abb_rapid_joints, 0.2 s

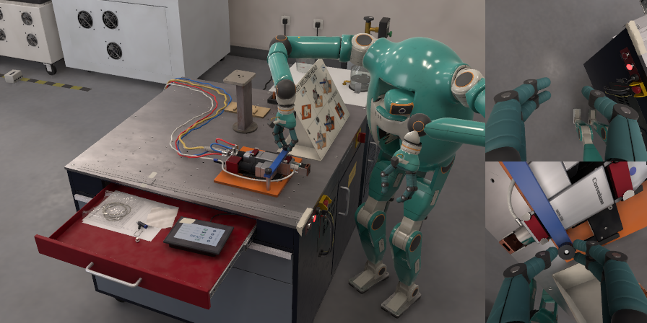R joints 87 67 -76 106 91 -80 147, 464 -224 907, 0 1 -100, 0 -100 -1, 22, tips 0 -21 146, 12 18 146, -12 19 147. L joints 65 80 -50 127 -111 80 -27, 456 273 944, 37 1 -93, 0 -100 -1, 47, tips 0 33 146, 12 -32 146, -12 -31 146. Torso joints 467. Base. Camera 1721 1119 2002, -52 -67 -54, -78 63 -3
T_ROB_R: MoveAbsJ [86.8,67.3,-75.6,105.6,91.1,-80.3,146.9], vmax, fine, tool0;
T_ROB_R: g_MoveTo 22.4;
T_ROB_R: Set_thumb [0.0,-20.9,145.7];
T_ROB_R: Set_index [11.5,18.3,145.9];
T_ROB_R: Set_middle [-11.5,18.9,146.7];
T_ROB_L: MoveAbsJ [64.7,80.1,-49.8,127.0,-111.0,79.7,-26.5], vmax, fine, tool0;
T_ROB_L: g_MoveTo 47.4;
T_ROB_L: Set_thumb [0.0,33.0,145.6];
T_ROB_L: Set_index [11.5,-31.5,146.5];
T_ROB_L: Set_middle [-11.5,-31.4,146.3];
Set_torso [466.5];
Set_base [0.0,0.0,0.0];

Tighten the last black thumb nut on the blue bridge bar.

T_ROB_R: MoveAbsJ [86.7,67.3,-75.4,105.9,90.6,-80.8,117.4], vmax, fine, tool0;
T_ROB_R: g_MoveTo 30.2;
T_ROB_R: Set_thumb [0.0,-24.9,145.7];
T_ROB_R: Set_index [11.5,23.3,146.9];
T_ROB_R: Set_middle [-11.5,23.3,146.8];
T_ROB_L: Set_thumb [0.0,32.9,145.2];
T_ROB_L: Set_index [11.5,-31.1,146.5];
T_ROB_L: Set_middle [-11.5,-31.3,146.3];
